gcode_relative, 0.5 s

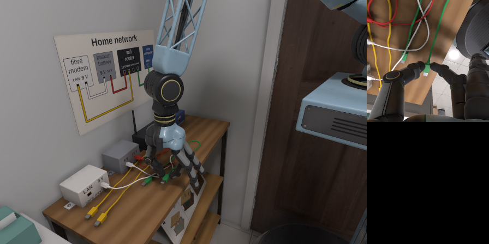R 468 387 57, 2 1 -100, -85 -53 -2, 10, tips 0 -18 176, 30 106 171, 0 15 177, -30 95 176. Camera 54 731 483, 63 -65 -43, -72 -69 -2

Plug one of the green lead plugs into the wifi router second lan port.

G91 G1 X10.3 Y-14.1 Z24.2 A0.1 B0.5 C-22.6 S0.0
M100 (thumb) 0.0 6.9 -3.2
M100 (middle) 0.0 -11.2 -4.8
M100 (ring) 0.0 -0.4 -0.2
